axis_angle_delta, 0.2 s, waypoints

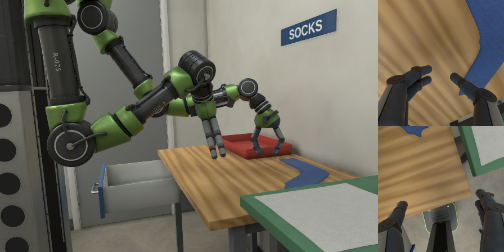R 454 -113 962, 21 -1 -98, -9 -100 -1, 126, tips 0 -75 145, 12 74 146, -12 74 147. L 683 82 893, 0 0 -100, 84 -54 -1, 35, tips 0 26 145, 12 -26 147, -12 -25 146. Base. Camera 315 -886 1131, 8 99 -13, 99 -9 -5

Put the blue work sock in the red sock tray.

right position: -0.2 0.3 0.1; rotation: -0.88 -0.47 0.09 0.2; thumb: 0.0 0.0 0.0; index: 0.0 0.0 0.0; middle: 0.0 0.0 0.0
left position: -0.2 0.3 0.1; rotation: -0.98 -0.20 0.04 0.2; gripper: 3.5; thumb: 0.0 0.0 0.0; index: 0.0 0.0 0.0; middle: 0.0 0.0 0.0
base: 0.6 -1.2 0.0
